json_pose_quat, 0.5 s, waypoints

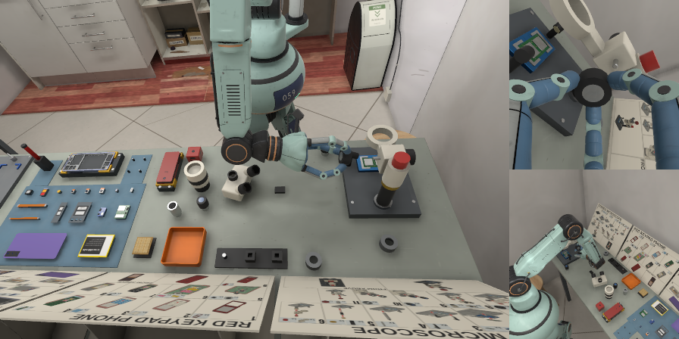R 447 -194 965, 69 68 -23, 71 -57 42, 32, tips 0 -25 146, 20 12 146, -21 11 146. Base. Camera 682 -597 1514, -52 33 -79, 67 74 -13
{"arm": {"position": [0.447, -0.194, 0.965], "rotation": [0.104, -0.643, -0.450, -0.611], "gripper": 0.032, "thumb": [0.000, -0.025, 0.146], "index": [0.020, 0.012, 0.146], "middle": [-0.021, 0.011, 0.146]}, "base": [0.000, 0.000, 0.000]}

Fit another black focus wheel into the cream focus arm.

{"arm": {"position": [0.483, -0.179, 0.974], "rotation": [0.095, -0.559, -0.428, -0.704], "gripper": 0.017, "thumb": [0.000, -0.016, 0.142], "index": [0.008, 0.005, 0.140], "middle": [-0.008, 0.004, 0.140]}}
